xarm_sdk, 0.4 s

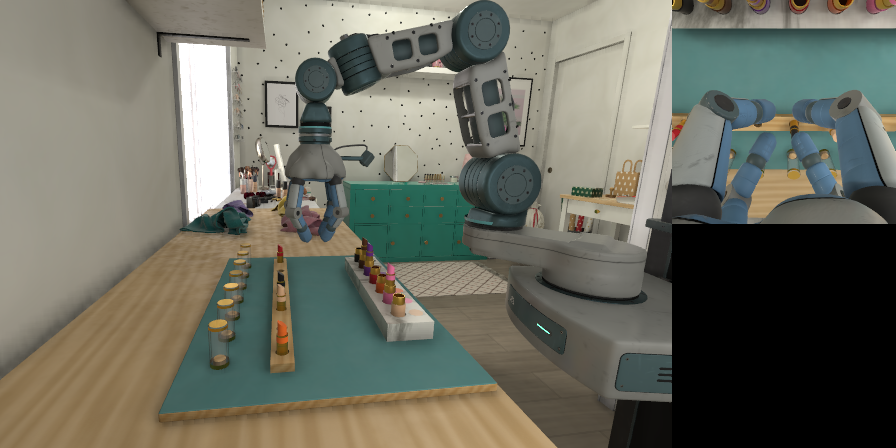R 536 -47 140, -1 -1 -100, 54 84 -1, 30, tips 0 -24 158, 25 0 157, 0 25 157, -25 0 157. Base. Camera 466 597 282, 5 -98 -20, -100 -5 2
arm.set_servo_cartesian([536.4, -47.0, 140.2, -179.2, -0.1, 147.2])
arm.set_gripper_position(159)
arm.move_thumb(0.0, -24.3, 157.5)
arm.move_index(24.5, 0.0, 157.4)
arm.move_middle(0.0, 24.6, 157.4)
arm.move_ring(-24.9, 0.0, 157.0)
base.move(0.0, 0.0, 0.0)

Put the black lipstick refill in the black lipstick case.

arm.set_servo_cartesian([593.0, -18.3, 98.0, -179.9, -0.1, 147.2])
arm.set_gripper_position(158)
arm.move_thumb(0.0, -24.3, 157.6)
arm.move_middle(0.0, 25.5, 157.4)
arm.move_ring(-25.0, 0.0, 157.0)
base.move(0.1, 0.0, 0.0)
